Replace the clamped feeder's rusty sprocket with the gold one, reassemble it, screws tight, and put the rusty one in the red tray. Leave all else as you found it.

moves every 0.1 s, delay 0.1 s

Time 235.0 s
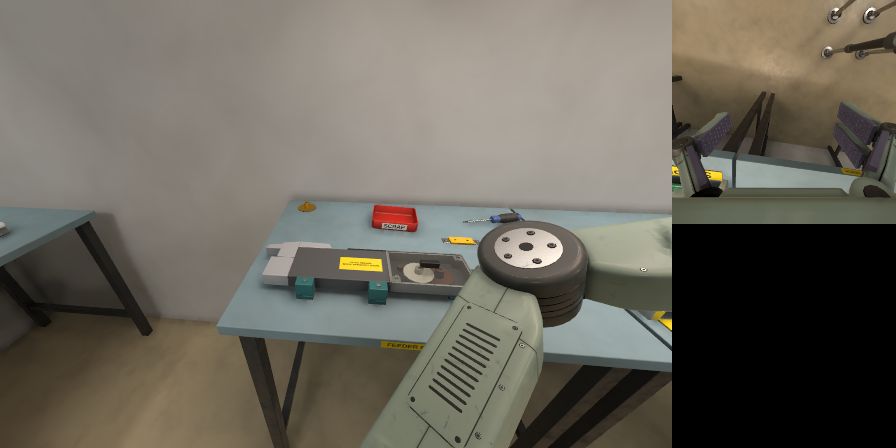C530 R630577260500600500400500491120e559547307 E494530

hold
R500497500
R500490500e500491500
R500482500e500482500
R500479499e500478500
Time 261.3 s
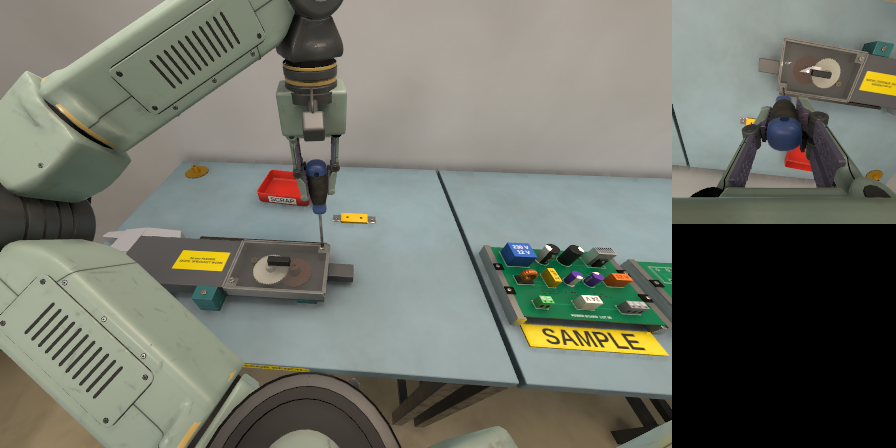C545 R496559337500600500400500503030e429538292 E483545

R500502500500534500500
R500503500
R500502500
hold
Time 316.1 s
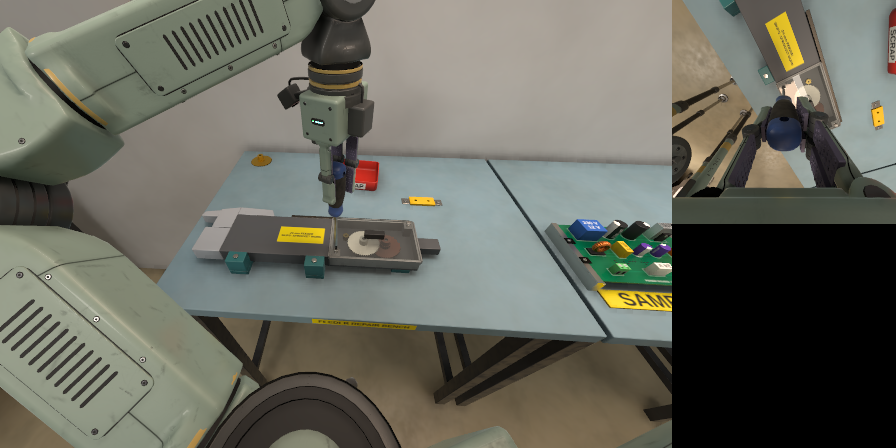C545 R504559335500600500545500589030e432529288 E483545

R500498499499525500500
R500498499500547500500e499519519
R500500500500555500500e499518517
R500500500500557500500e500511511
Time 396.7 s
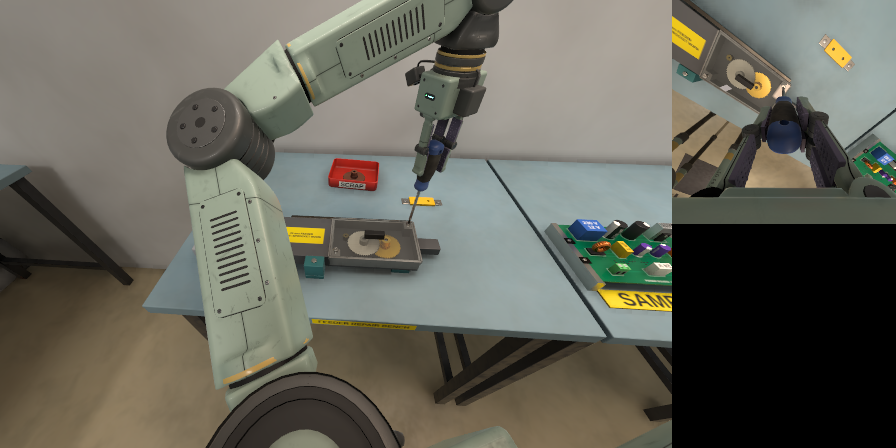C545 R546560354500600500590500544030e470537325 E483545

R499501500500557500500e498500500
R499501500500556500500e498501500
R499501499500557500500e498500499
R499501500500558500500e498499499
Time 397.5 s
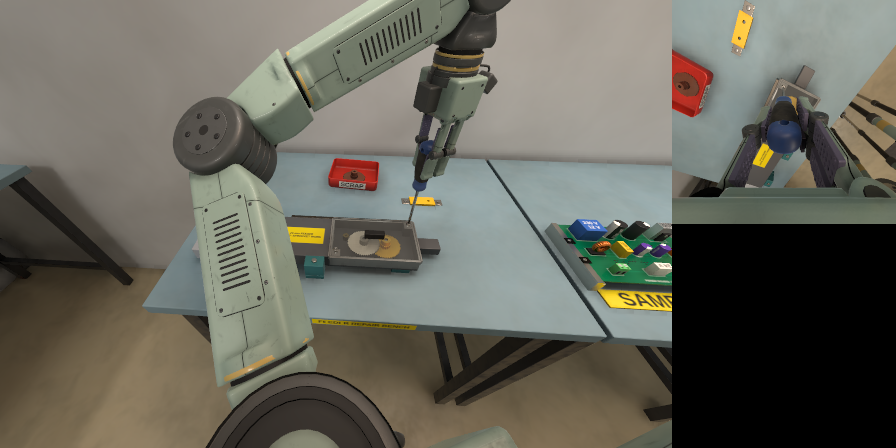C545 R546560354500600500527500404030e469538325 E483545

R500501501500558501500e500500500
R500501501500558501500e500500500
R500501501500558501500e500498499
R500501501500557500500e500501501
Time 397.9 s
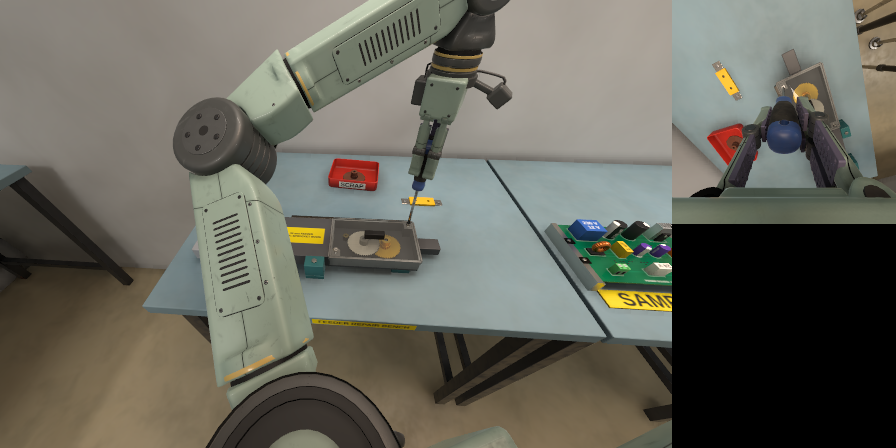C545 R545560354500600500443500418030e469539326 E483545

R500501501500558500500e500499500
R500501501500558500500e501501501
R500501501500558500500e501500500
R501501501500558501500e502503502
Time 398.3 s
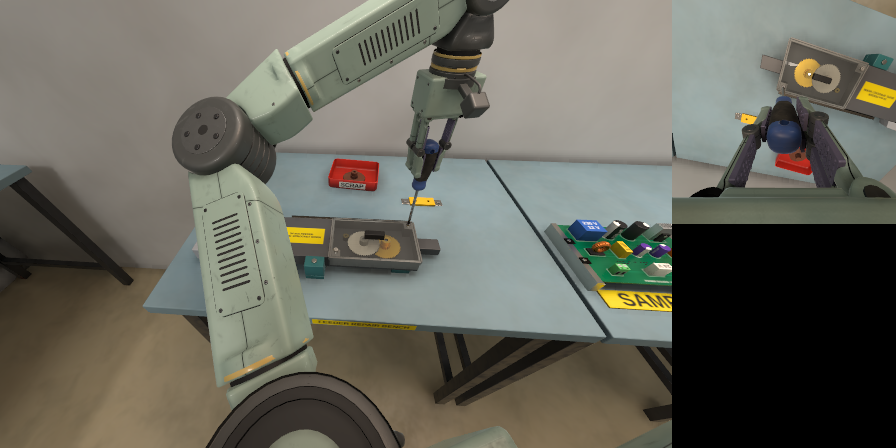C545 R545560355501600500400501491030e469539326 E483545

R501501501500553501500e501499500
R500500501500531500500
R499498500500505500500
R500498500500475500500
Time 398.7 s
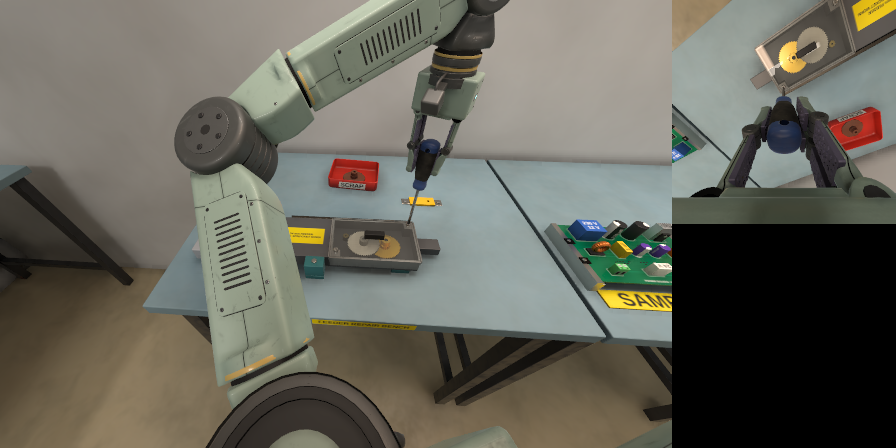C545 R546560355500600500418500558030e469539326 E483545

R500498499500453501500
R499498499500445501500
R499499499500444500500
R499500499500444500500e497489491
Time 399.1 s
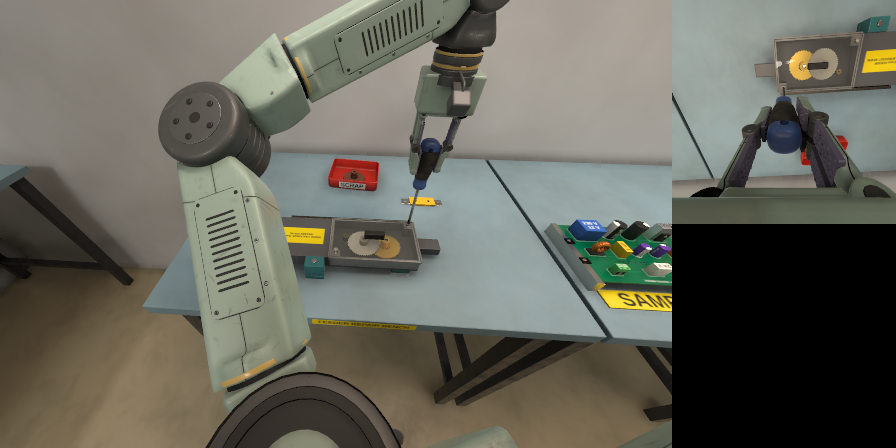C545 R545560355500600500400500503030e469533322 E483545

R500500499501443500500e498496496
R500500499500443500500e499502501
R500499499500444500500e500504502
R501500499500442500500e500499499
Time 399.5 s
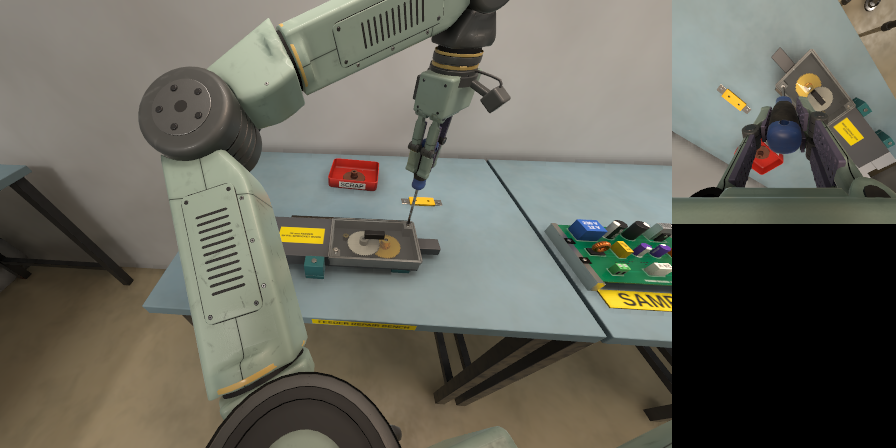C545 R545560354500600500432500426030e468530320 E483545

R501500499500442500500e500499499
R500499499500443500500e500501501
R501500500500443500500e500499500
R501500500500443500500e501499500
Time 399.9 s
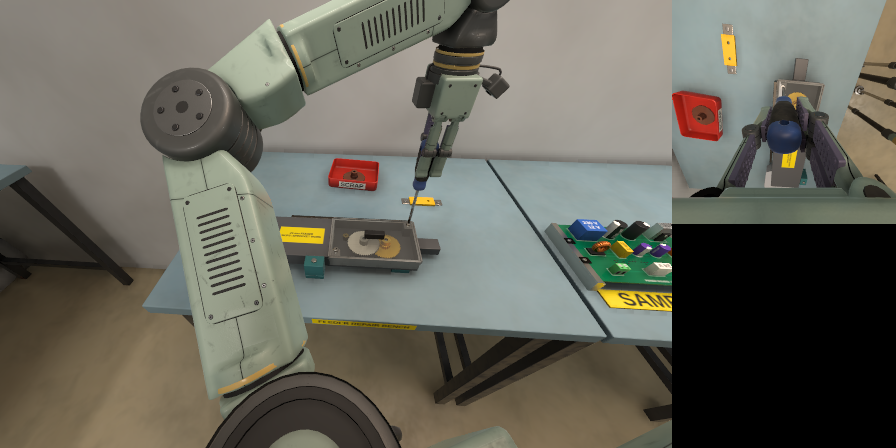C545 R546559354500600500513500401030e468530320 E483545

R501500500500443500500e501500500
R501500500500442500500e501500500
R501499500500442500500e501502502
R501499501500443500500e501499500
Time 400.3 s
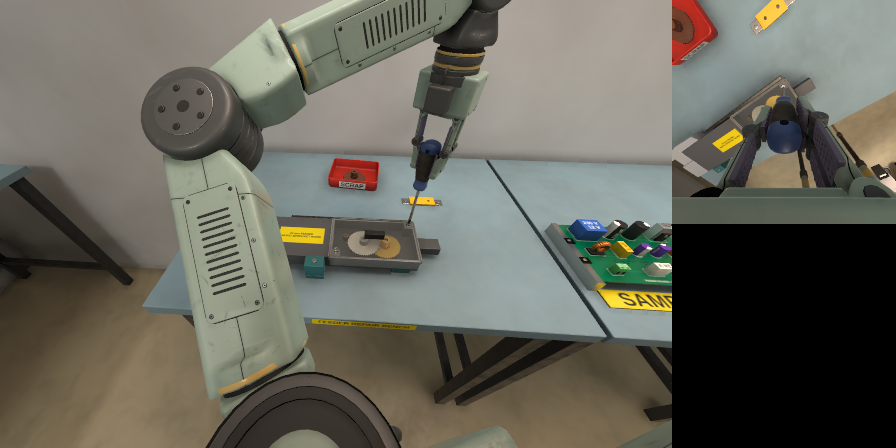C545 R546559354500600500584500446030e468530320 E483545

R501500501500443500500e501499500
R500500501500444500500e501503502
R500500501500444500500e500499499
R500500501500443500500e500496497
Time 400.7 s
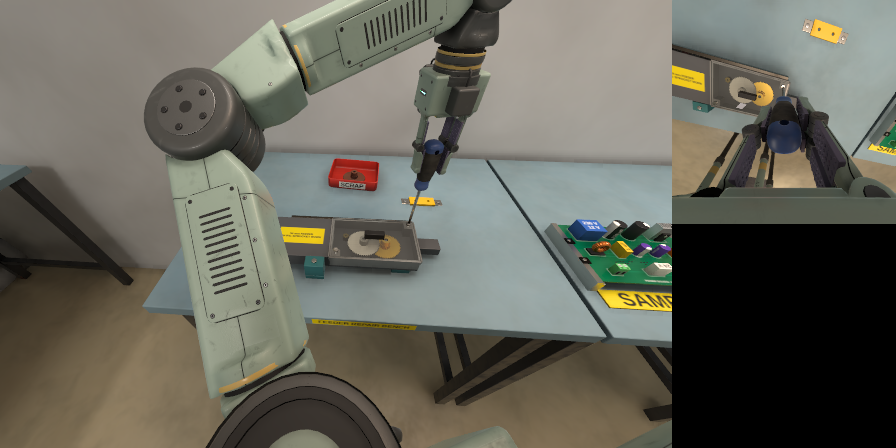C545 R546559354500600500596500529030e469530320 E483545

R500499500500446500500e501501501
R500502501500467500500
R500504501
hold
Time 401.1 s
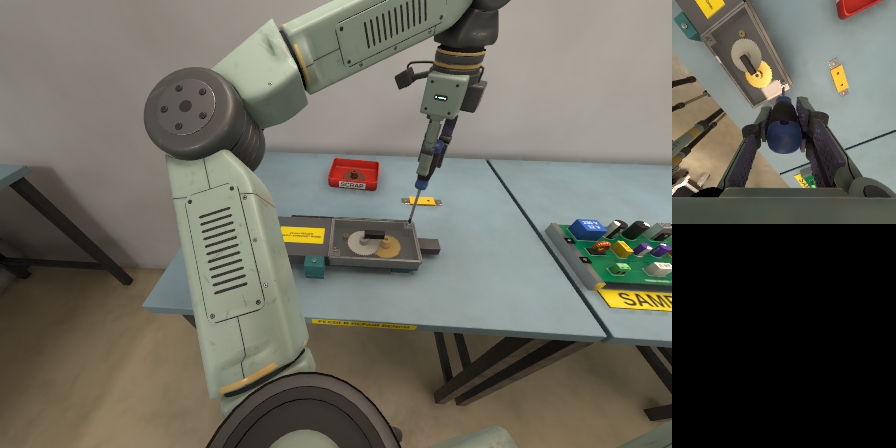C545 R546560355500600500553500585030e469530320 E483545

hold
hold
R500501500500524500500
R500502499500549500500e502520514
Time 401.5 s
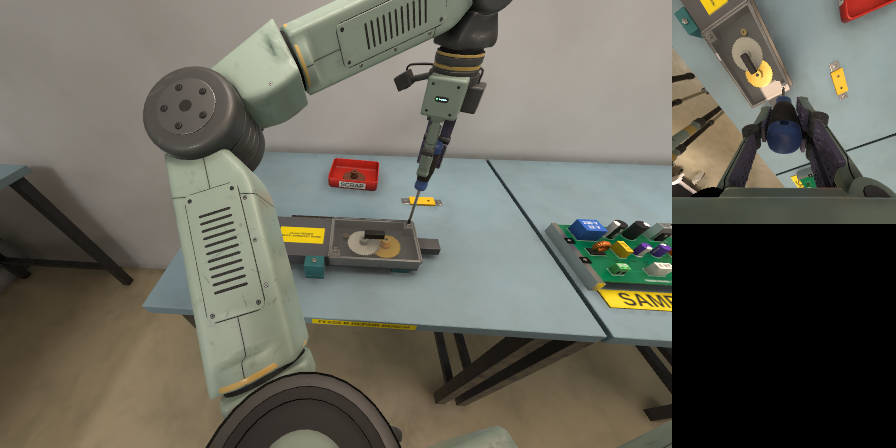C545 R546560355500600500552500586030e469530320 E483545

R500502499500558500500
R500502499500557500500
R500502499499558500500e501509505
R499502499499559500500e500504502
